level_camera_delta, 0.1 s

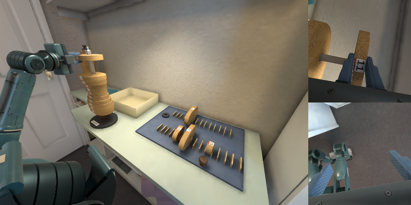R 448 207 -130, 0 100 0, 74 0 -67, 110. L -358 42 567, 13 0 99, 0 -100 0, 21. Base. Head 42 26. Camera 429, 0 44 90, 100 0 0

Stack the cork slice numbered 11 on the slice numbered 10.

R500500500 L498538502499499500495 B500500500 E499500
